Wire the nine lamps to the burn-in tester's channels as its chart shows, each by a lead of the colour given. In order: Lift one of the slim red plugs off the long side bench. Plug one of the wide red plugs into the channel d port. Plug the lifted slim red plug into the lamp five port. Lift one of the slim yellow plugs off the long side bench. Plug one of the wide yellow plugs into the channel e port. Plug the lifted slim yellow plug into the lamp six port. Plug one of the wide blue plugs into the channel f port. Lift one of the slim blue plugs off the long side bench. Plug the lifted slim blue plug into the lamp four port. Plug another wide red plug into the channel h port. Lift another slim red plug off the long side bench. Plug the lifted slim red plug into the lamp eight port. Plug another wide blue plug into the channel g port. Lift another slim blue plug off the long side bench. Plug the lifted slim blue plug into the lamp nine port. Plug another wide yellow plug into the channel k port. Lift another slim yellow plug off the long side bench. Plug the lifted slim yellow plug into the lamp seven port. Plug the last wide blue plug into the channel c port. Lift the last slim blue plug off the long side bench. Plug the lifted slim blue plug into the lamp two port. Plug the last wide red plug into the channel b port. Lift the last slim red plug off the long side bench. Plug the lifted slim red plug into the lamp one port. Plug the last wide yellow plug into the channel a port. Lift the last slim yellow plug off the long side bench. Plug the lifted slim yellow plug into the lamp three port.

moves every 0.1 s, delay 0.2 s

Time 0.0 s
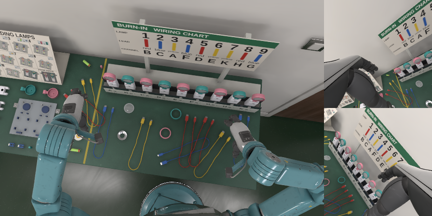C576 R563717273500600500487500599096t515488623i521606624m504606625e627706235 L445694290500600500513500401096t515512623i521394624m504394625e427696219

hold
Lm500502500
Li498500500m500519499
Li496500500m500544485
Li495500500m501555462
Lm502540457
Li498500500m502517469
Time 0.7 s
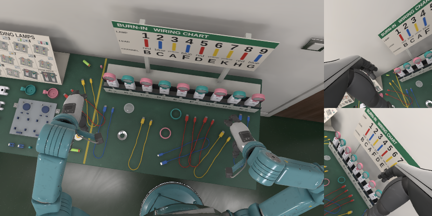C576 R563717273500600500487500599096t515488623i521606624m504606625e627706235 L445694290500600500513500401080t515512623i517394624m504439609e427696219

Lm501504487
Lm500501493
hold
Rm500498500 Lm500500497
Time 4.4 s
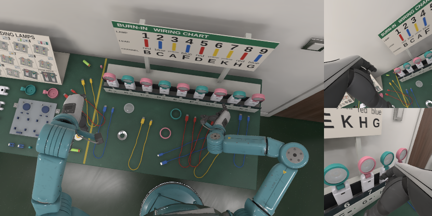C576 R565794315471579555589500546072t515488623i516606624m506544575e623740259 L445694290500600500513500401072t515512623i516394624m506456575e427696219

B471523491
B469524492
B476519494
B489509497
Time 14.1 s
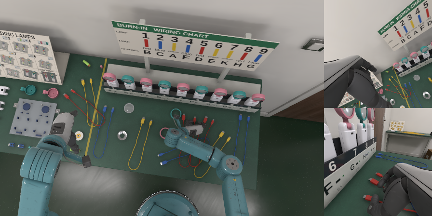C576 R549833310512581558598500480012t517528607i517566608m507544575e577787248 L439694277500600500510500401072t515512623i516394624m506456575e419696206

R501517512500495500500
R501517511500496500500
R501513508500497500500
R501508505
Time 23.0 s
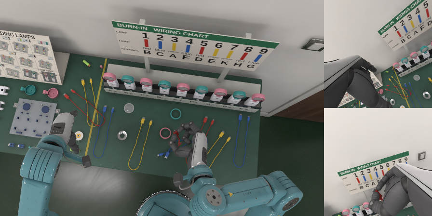C576 R513687274436557552563500578002t519534607i518557608m507545565e590698231 L439694277500600500510500401072t515512623i516394624m506456575e419696206

hold
hold
hold
hold
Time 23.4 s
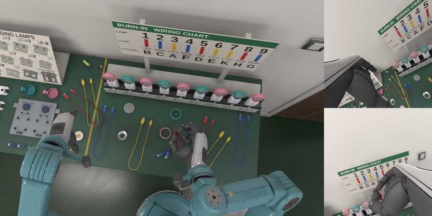C576 R513687274436557552563500578002t519534607i518557608m507545565e590698231 L439694277500600500510500401072t515512623i516394624m506456575e419696206

hold
hold
hold
hold
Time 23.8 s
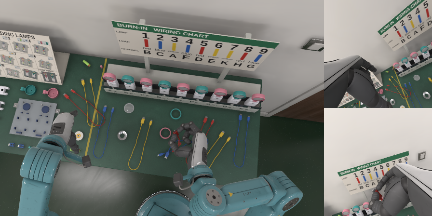C576 R513687274436557552563500578002t519534607i518557608m507545565e590698231 L439694277500600500510500401072t515512623i516394624m506456575e419696206

hold
hold
hold
hold
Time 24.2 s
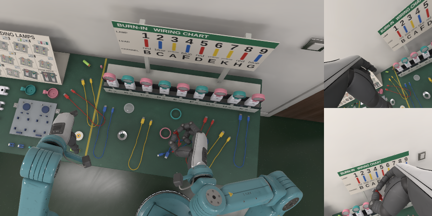C576 R513687274436557552563500578002t519534607i518557608m507545565e590698231 L439694277500600500510500401072t515512623i516394624m506456575e419696206

hold
hold
hold
hold
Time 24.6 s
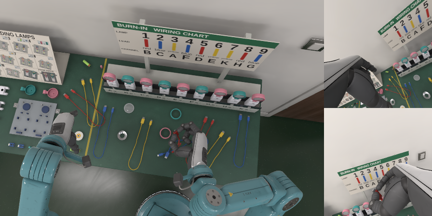C576 R513687274436557552563500578002t519534607i518557608m507545565e590698231 L439694277500600500510500401072t515512623i516394624m506456575e419696206

hold
hold
R503500505500499500500
R507500512500497500500t500503498m500500501
R513501523500494500500
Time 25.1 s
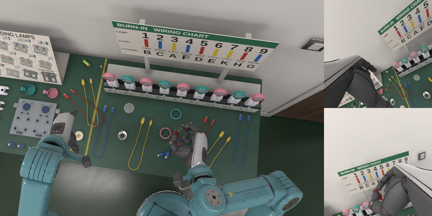C576 R514687274436557552563500578002t519534607i518557608m507545565e590698231 L439694277500600500510500401072t515512623i516394624m506456575e419696206

R518502532500491500500i500498499m499499502e520516508
R521502539500489500500
R522501541500488500500
R523501542500488500500
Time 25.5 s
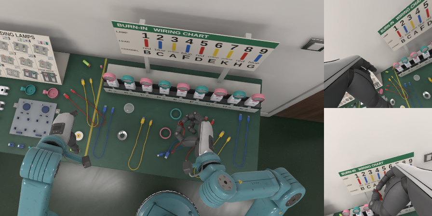C576 R519687285431557545555500584002t519534607i518557608m506544567e597705234 L439694277500600500510500401072t515512623i516394624m506456575e419696206

R523502541501488500500i501497498
R520506534501488501500t500504498m500501499
R515510525501488501500t500503499
R509517510500488500500i500498499
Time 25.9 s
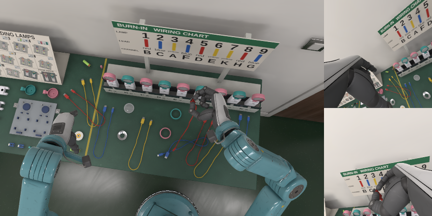C576 R528688300425558533541500591001t519534607i519557608m506543567e601712238 L439694277500600500510500401072t515512623i516394624m506456575e419696206

R503523497500488500500m500500501e517517501
R499527489500488500500
R497529485500488500500
R497530483500487500500
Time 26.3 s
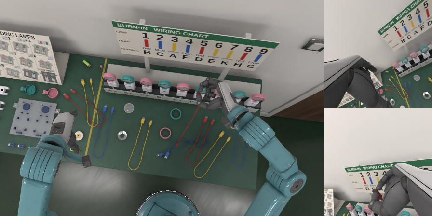C576 R532695305420557519523500597002t519534607i519557608m506544567e606719240 L439694277500600500510500401072t515512623i516394624m506456575e419696206

R497530482500487500500
R496527478500487500500
R495524473499488500500t500503498i501497499
R495521467499489500500
